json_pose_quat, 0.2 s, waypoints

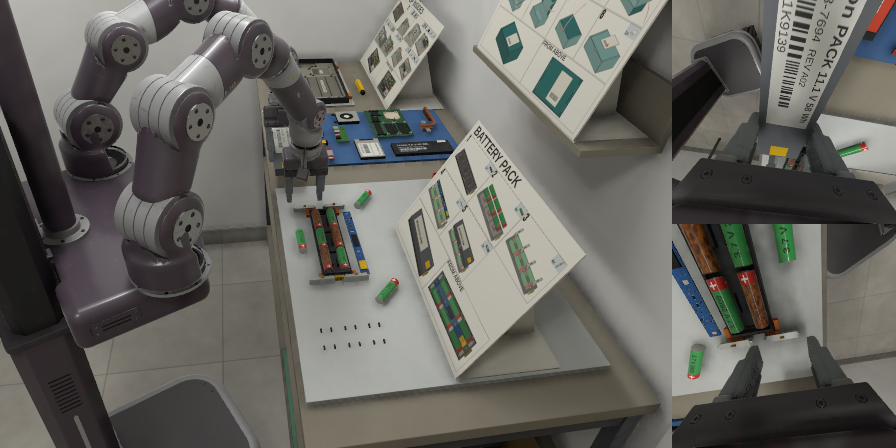R 443 3 59, 6 13 -99, -90 43 0, 59. L 472 133 87, -15 -31 -94, 90 -43 0, 59. Base. Camera -123 -879 781, 48 63 -61, 82 -58 4
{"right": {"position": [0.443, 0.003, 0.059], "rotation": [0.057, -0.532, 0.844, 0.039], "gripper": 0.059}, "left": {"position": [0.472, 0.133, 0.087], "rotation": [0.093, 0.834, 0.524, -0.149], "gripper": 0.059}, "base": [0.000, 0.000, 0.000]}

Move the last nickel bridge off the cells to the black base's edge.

{"right": {"position": [0.444, 0.004, 0.065], "rotation": [0.056, -0.532, 0.844, 0.038]}, "left": {"rotation": [0.092, 0.834, 0.524, -0.148], "gripper": 0.049}}
